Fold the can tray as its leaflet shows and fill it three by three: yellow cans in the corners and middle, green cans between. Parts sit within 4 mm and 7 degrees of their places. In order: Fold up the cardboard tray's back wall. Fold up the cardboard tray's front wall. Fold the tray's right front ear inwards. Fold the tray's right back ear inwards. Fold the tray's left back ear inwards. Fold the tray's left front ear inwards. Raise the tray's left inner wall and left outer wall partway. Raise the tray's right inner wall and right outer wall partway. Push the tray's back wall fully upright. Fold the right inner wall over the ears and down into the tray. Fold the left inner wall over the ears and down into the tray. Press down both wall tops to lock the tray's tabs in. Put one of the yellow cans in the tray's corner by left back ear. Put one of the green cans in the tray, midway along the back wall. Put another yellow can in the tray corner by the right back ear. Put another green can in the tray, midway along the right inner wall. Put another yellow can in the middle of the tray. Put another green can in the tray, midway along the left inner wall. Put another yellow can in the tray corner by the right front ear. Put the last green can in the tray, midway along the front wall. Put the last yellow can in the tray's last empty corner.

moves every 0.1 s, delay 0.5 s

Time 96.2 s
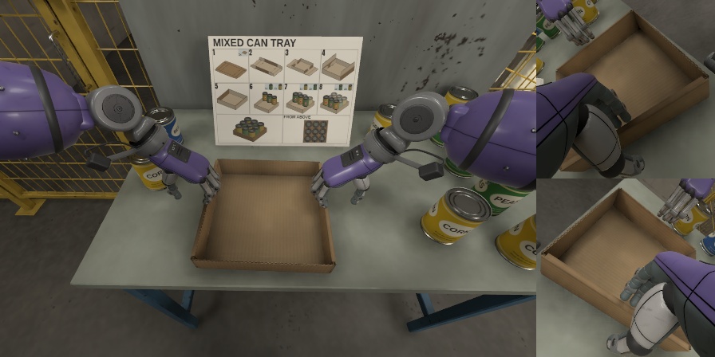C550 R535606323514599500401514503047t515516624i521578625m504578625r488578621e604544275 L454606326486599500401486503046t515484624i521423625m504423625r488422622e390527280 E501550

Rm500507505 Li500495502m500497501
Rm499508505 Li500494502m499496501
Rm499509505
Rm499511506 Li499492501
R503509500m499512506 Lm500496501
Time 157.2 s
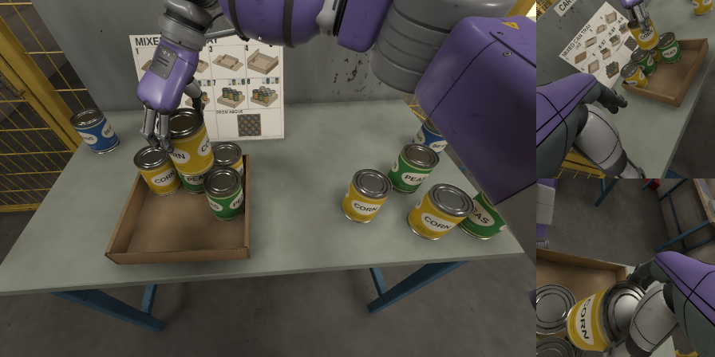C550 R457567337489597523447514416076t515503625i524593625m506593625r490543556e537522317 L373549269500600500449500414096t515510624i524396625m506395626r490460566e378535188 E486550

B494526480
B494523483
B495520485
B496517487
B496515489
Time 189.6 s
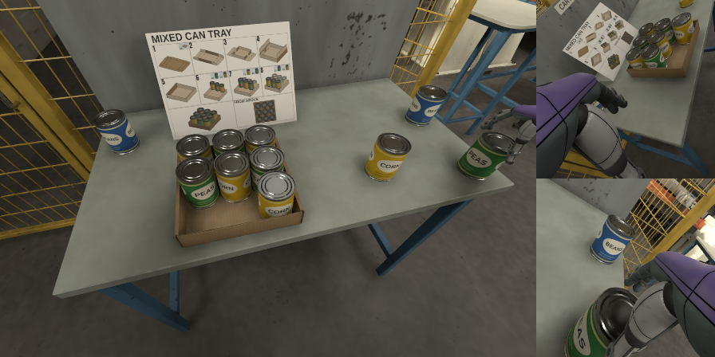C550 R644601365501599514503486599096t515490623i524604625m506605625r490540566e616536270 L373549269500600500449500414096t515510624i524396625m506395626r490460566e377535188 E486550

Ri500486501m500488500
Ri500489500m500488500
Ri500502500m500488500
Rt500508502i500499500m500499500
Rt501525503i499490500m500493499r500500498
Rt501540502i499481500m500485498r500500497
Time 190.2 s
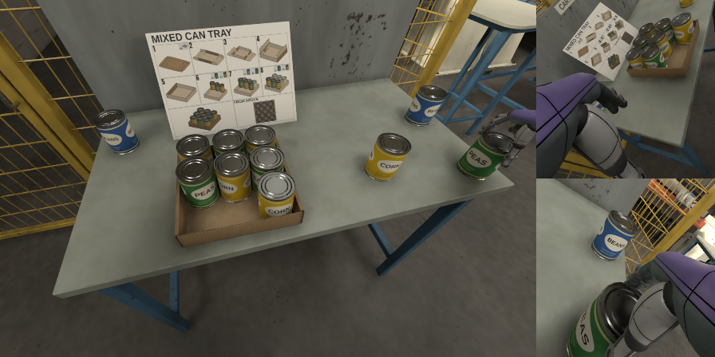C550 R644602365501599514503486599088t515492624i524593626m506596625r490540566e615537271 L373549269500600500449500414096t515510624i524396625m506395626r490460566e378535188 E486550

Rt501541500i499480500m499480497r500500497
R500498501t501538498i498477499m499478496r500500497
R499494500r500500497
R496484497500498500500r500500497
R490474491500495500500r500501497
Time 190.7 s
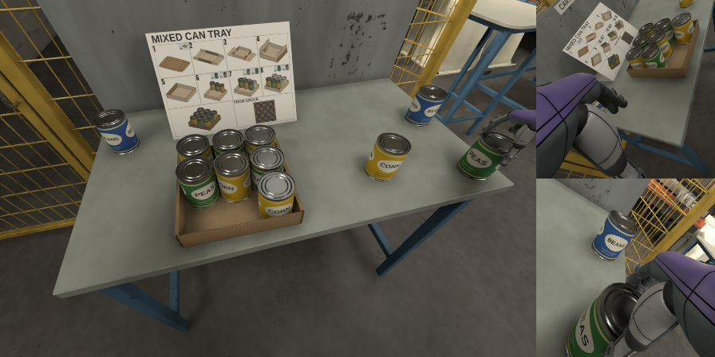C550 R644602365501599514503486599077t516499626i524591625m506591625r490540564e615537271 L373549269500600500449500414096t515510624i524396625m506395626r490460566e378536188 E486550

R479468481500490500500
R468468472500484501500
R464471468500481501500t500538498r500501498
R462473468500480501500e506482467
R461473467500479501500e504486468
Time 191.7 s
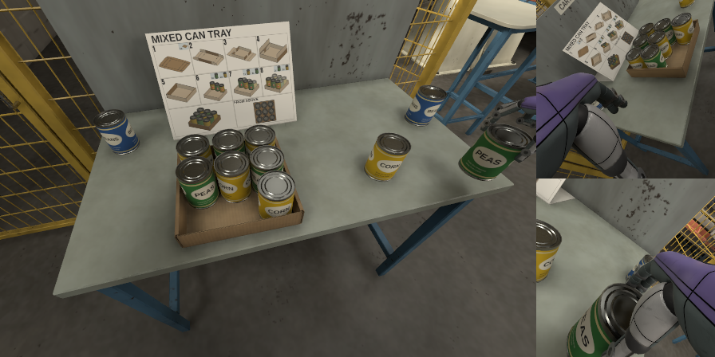C550 R623582347496599514467486593076t515499625i523590626m506590625r490542556e621521249 L373549269500600500449500414096t515510624i524396625m506395626r490460566e377535188 E486550

R452484476499478500500
R450488479500477501500
R449492482500476501500
R446495484500475501500
R446497487499475501500
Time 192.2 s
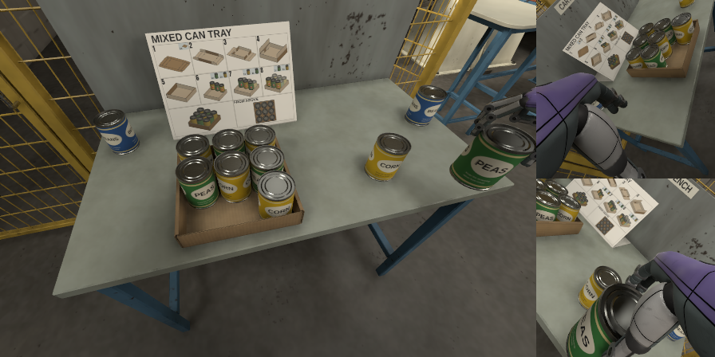C550 R600571331491599511434486574076t514499625i523590626m506590625r490542556e621516237 L373549269500600500449500414096t515510624i524396625m506395626r490460566e377535188 E486550

R445497487499475501500
R445498487500474500500
R446498487500474500500
R446498487500475501500
R446498487500475501500
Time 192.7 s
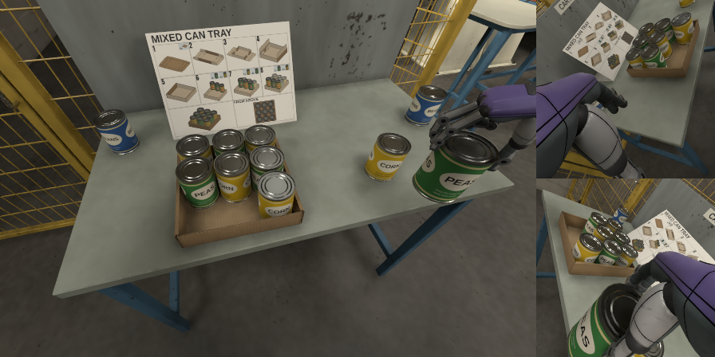C550 R572568321487599505408486538076t514499625i523589626m506590625r490542556e621518242 L373549269500600500449500414096t515510624i524396625m506395626r490460566e377535188 E486550

R446498486500475500500
R446498487500476500500
R446498490500476501500e468522557
R444498494499476501500e458520560
R445498500500477501500e451517557
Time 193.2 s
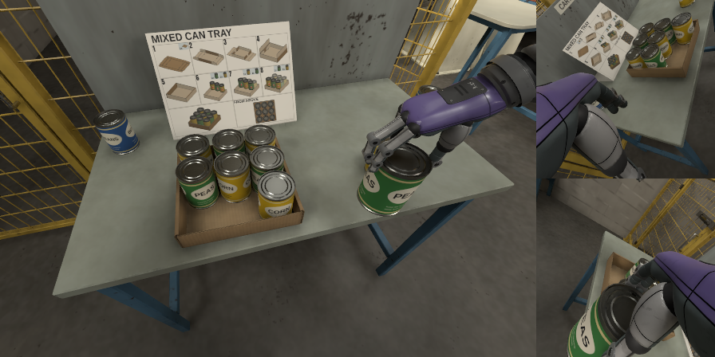C550 R542567313486599499401486490076t514499625i523589626m506590625r490542556e619527263 L373549269500600500449500414096t515510624i524396625m506395626r490460566e377535188 E486550

R444499505500478501500e443515553
R445498511500480500500e437510548
R447498516501481500500e434505540
R448499522501481501500e431501533
R451502525501482501500e432498525
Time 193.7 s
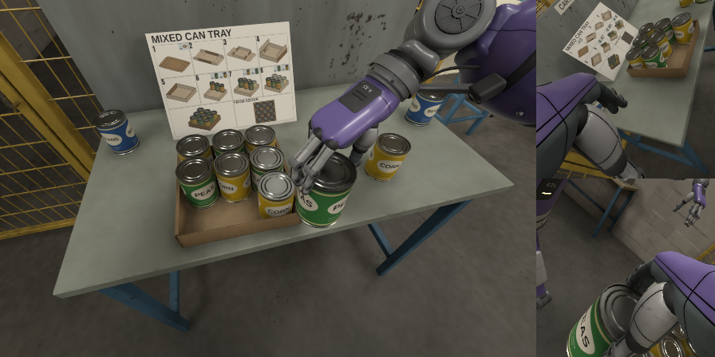C550 R512568309488599492416486448076t514499625i523589626m506590625r490542556e599540294 L373549269500600500449500414096t515510624i524396625m506395626r490460566e377535188 E486550

R462518520500487500500e446503514
R474532514501491500500e463510505
R488533507e483513500
R498527502501499500500e496512498
R501514500m501480497r500501499e501506499
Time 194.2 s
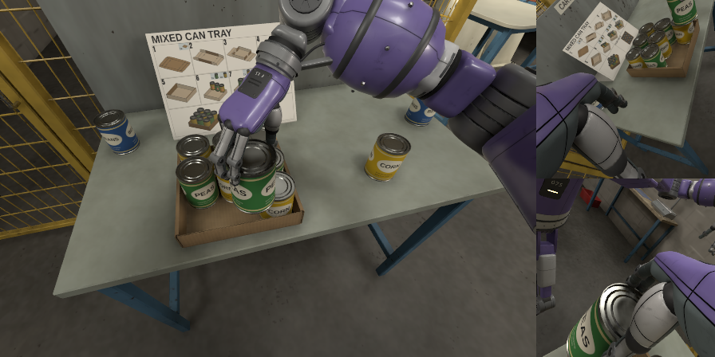C550 R484568319491599488440486421076t514499625i523589626m506590625r490542556e563542314 L373549269500600500449500414096t515510624i524396625m506395626r490460566e378535188 E486550

hold
R500498500
hold
R501499500
R504504502t503538499
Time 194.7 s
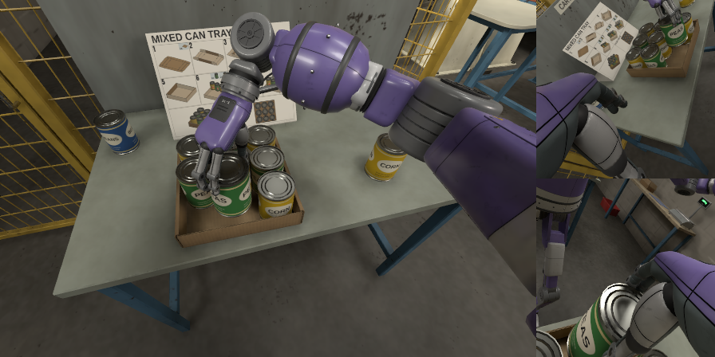C550 R477583322493599488447486416076t514499625i524589626m506590625r490543556e553548315 L373549269500600500449500414096t515510624i524396625m506395626r490460566e377535188 E486550

R506510504
R505517503
R502521501
R502522500
R503522500
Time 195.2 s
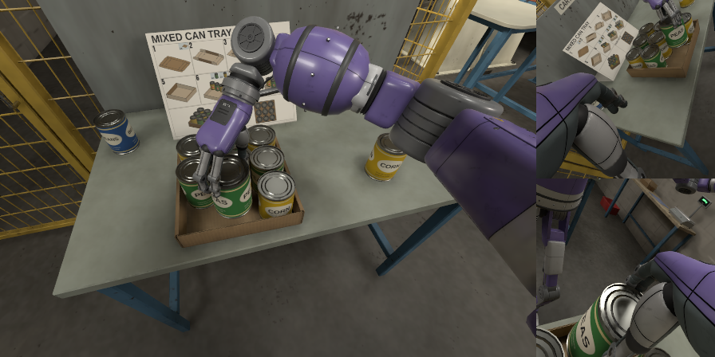C550 R478584323493599489447486416076t514499625i524589626m507590625r490543555e553548315 L373549269500600500449500414096t515510624i524396625m506395626r490460566e378535188 E486550

R502518501
R501515501
R500509500e499502499
R500506499
hold
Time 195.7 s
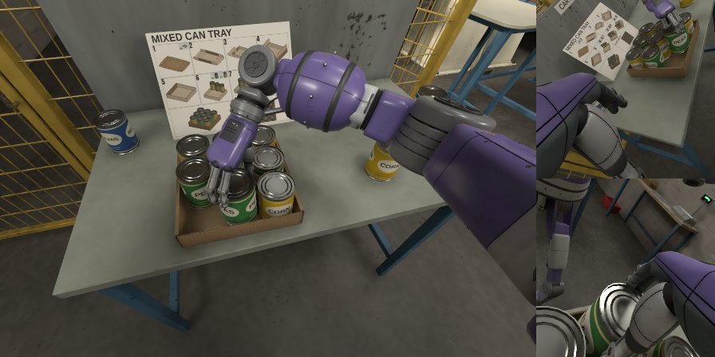C550 R479596323493599488447486416076t515499625i524589626m507590625r490543555e554554313 L373549269500600500449500414096t515510624i524396625m506395626r490460566e378535188 E486550

hold
R500501500t501528500i498484499m500485498
R500500500t500509501i499495500m500495500
R500499499t500499500i500501500m500501500
R500495500t500499500i500501500
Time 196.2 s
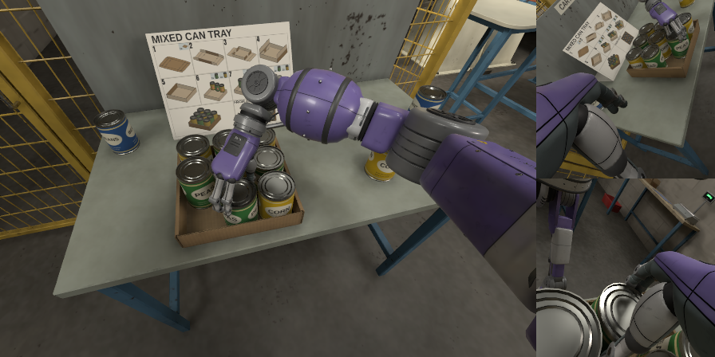C550 R480602324492599488447486416076t515499625i524589626m507590625r490543555e554556312 L373549269500600500449500414096t515510624i524396625m506395626r490460566e378535188 E486550

R500485500t500499500i500502500m500502500
R502474501t500499500i500502500m500502500
R512466505500504499500t500496499i500507500m500507500r500499502e514483504
R523465510500509499500t500495499i500511500m500512500r500499505e526481501
R536477514500514499500t500495499r500499505e537487495
R545491518500517498500i500504499r500499505e544493489
R548499519500518498500t501500500r500499505e543496485
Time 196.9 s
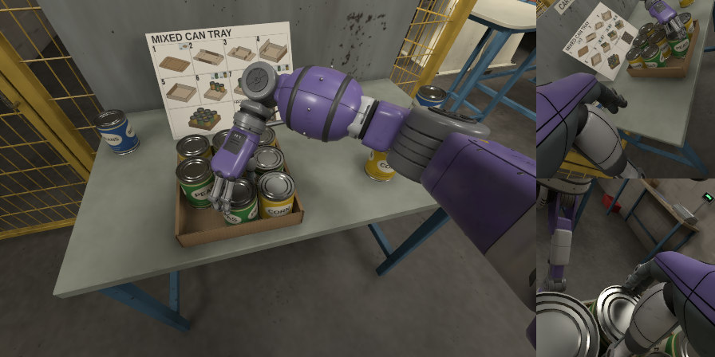C550 R480597324492599488447486416081t515495625i524592626m506592626r490543555e554554313 L373549269500600500449500414096t515510624i524396625m506395626r490460566e378536188 E486550

R549499521501519498500t500501500r500499505e542495482
R550500521501520498500r500499503e539494481
R548501520500519498500t500499500e534494481
R549500520501519497500t500499500
R549500520501519497500
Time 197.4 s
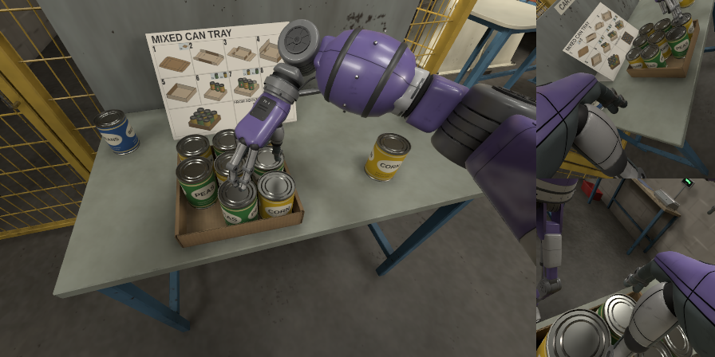C550 R497586331493599491429488430096t515489624i524601626m507604626r490541562e574547309 L373549269500600500449500414096t515510624i524396625m506395626r490460566e377535188 E486550

R548500520501519498500
R549501521501520498500
R548502520501519498500
R549502520501519498500
R549503520501519497500e513492488
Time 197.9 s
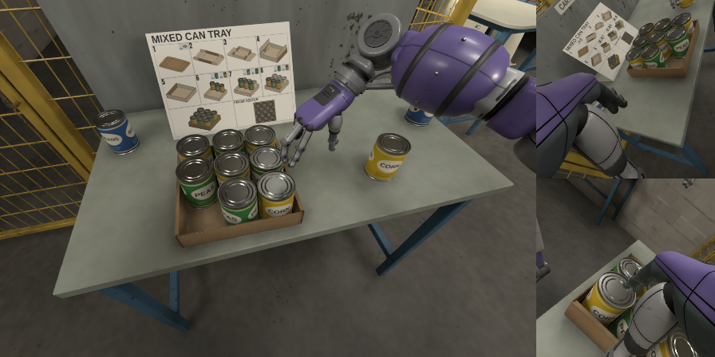C550 R524586342494600495408493461096t515489623i524599626m507604626r490540566e593544299 L373549269500600500449500414096t515510624i524396625m506395626r490460566e378536188 E486550

R549505520501519497500e511491490
R547505520501518498500
R545506519501517498500
R536506515501514498500
R525504510501510498500
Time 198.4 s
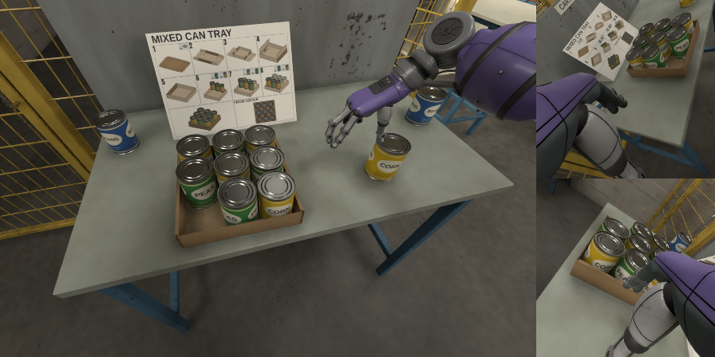C550 R551586354496600498400496496096t515490624i524599626m507604626r490540566e602541290 L373549269500600500449500414096t515510624i524396625m506395626r490460566e378536188 E486550

R514502506
R504500502500502499500
hold
R499500500500500500500
R500502500
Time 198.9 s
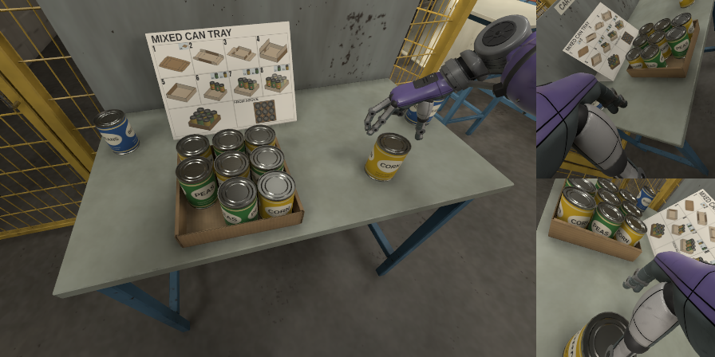C550 R574589363499600500404499527096t515490624i524599626m507604626r490540566e605540288 L373549269500600500449500414096t515510624i524396625m506395626r490460566e377536188 E486550

R500513500
R499524500
R499527500
R500521501
R500512500
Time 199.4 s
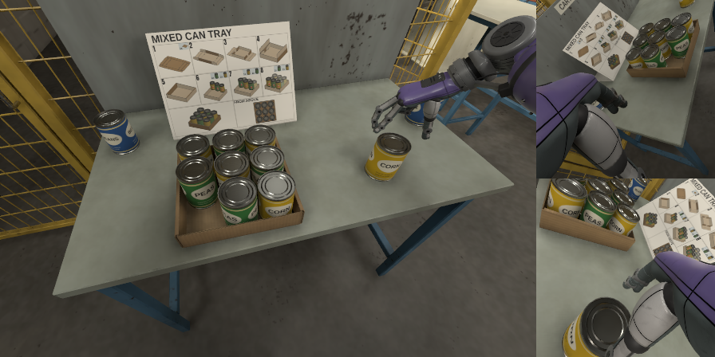C550 R576590364500600500405500530096t515490624i524599626m507604626r490540566e605540288 L373549269500600500449500414096t515510624i524396625m506395626r490460566e378535188 E486550

hold
R501500500
Ri500505499
Rt500503501m500498500
Rt500508501m500492500
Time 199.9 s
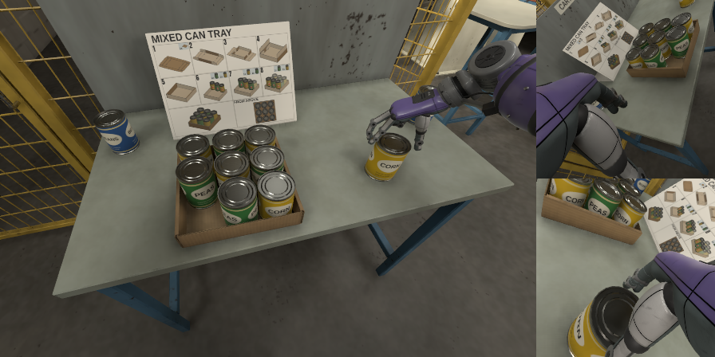C550 R576600364500600500404500530096t515490624i524599626m507604626r490540566e603544288 L373549269500600500449500414096t515510624i524396625m506395626r490460566e378535188 E486550

Rt500512501m500489500
Rt500511500m500489500
Rt500504500m500488500
Rt500504501i500495502m500498500
Rt500521501i499487503m500491499r500500498
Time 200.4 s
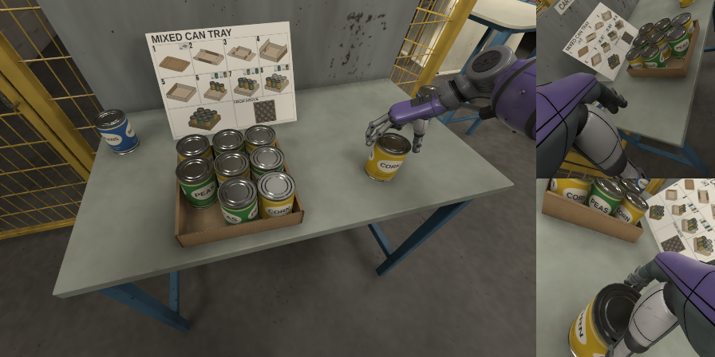C550 R576601364500600500404500530094t515493625i524604625m506601626r490540566e603544288 L373549269500600500449500414096t515510624i524396625m506395626r490460566e378535188 E486550

Rt501538498i499480504m499485498r500500497
Rt502542495i499481502m499480497r500500497
R499498500m500479497r500500497
R499494500r500500497
R496484499500499500500i499485501r500500497
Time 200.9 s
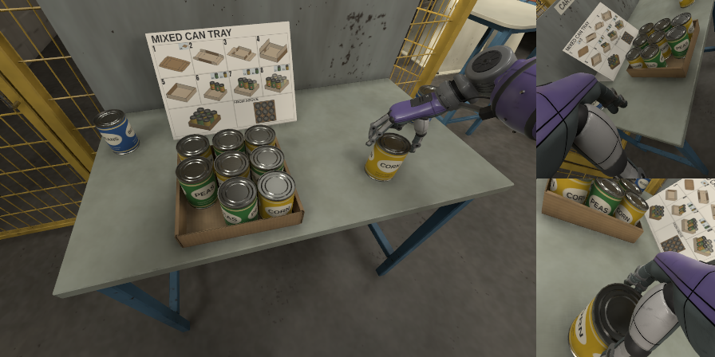C550 R576601364500600500404500530080t515500625i523598627m506592626r490540565e603544288 L373549269500600500449500414096t515510624i524396625m506395626r490460566e378535188 E486550

R491472497501497500500r500501497
R480463492500494500500
R470457488500491501500m500478497r500501498
R465455487500489501500e500486502
R464458486500489500500t501540494r500501498
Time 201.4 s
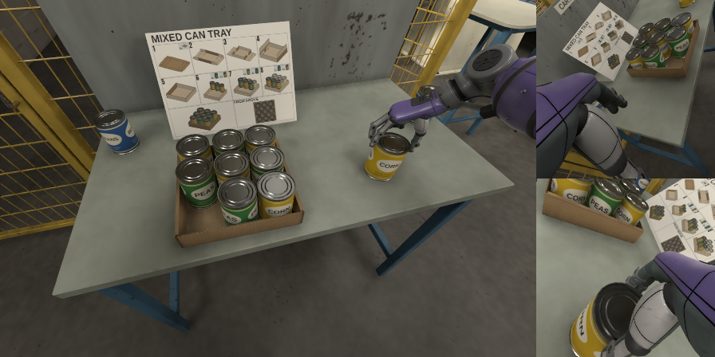C550 R575598364500600500404500529075t516503625i524594627m506592625r490540560e604543288 L373549269500600500449500414096t515510624i524396625m506395626r490460566e377535188 E486550

R463459485500488500500
R462460485499488500500
R460463485499488501500
R458468484500487501500
R454473482500486500500e484493516
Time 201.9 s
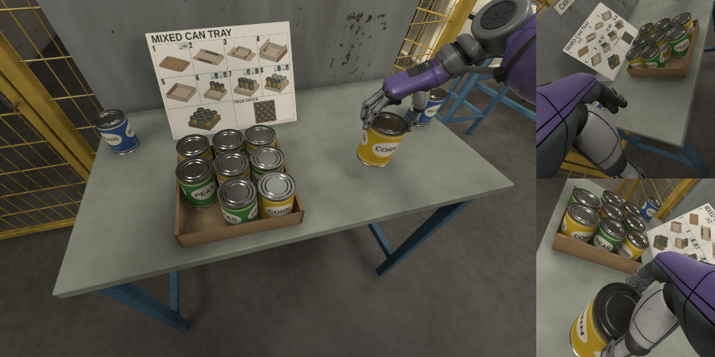C550 R560577358500600501401500513075t516503625i524594627m506593626r490542557e604537289 L373549269500600500449500414096t515510624i524396625m506395626r490460566e377535188 E486550

R452478481499485500500e480494519
R450485480499484501500e477497520
R450491480500484500500e474501520
R448494480500484500500e471500520
R449498480499484500500t500539495r500501500e468500520
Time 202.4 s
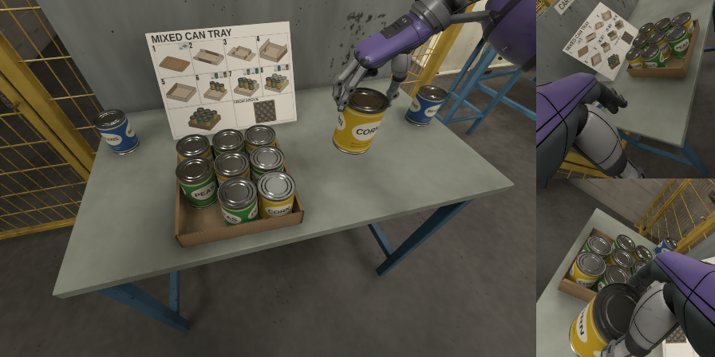C550 R538560349500600501401501489075t516503625i524594627m506593626r490542556e598533296 L373549269500600500449500414096t515510624i524396625m506395626r490460566e377535188 E486550

R449499480500484501500e466500519
R449498480500484501500e463500518
R449498480500484500500e458499517
R448498479500483500500e455498515
R449498480500484501500e453497512
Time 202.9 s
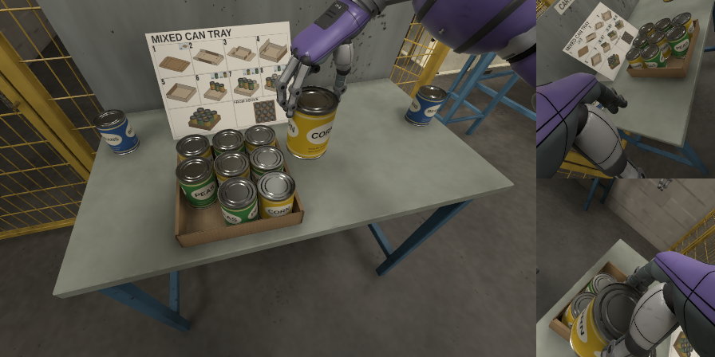C550 R510556338501600500409501459075t516503625i524594627m506593626r490543556e582533308 L373549269500600500449500414096t515510624i524396625m506395626r490460566e378535188 E486550

R449499480500484501500e451497509
R449498480500484501500e448496506
R451501480500485500500e448497502
R457514482500487500500e457504498
R467530487500490500500e467511497
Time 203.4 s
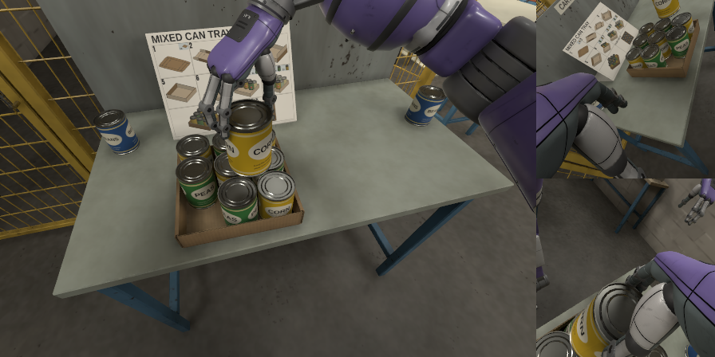C550 R482556327500600500426500433075t515503625i524594627m506593626r490543556e559532316 L373549269500600500449500414096t515510624i524396625m506395626r490460566e378535188 E486550

R483543493500495500500e486522497
R495547498500498501500e499526497
R501539500e505521498
R501529500e504515498
R500514500e502508499
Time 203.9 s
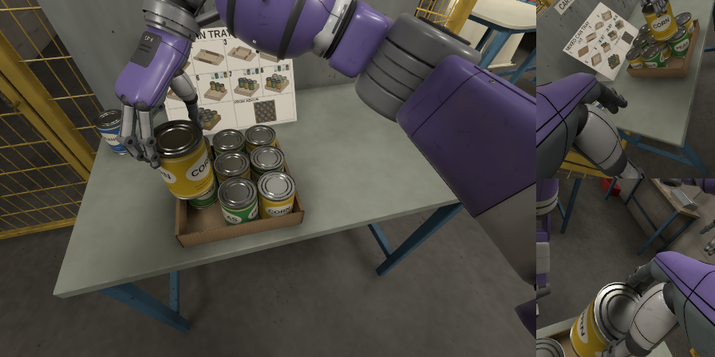C550 R458563318501600500445500416075t515503625i524594627m506593626r490543556e534534317 L373549269500600500449500414096t515510624i524396625m506395626r490460566e378536188 E486550

R500502500e501501500
hold
hold
hold
hold
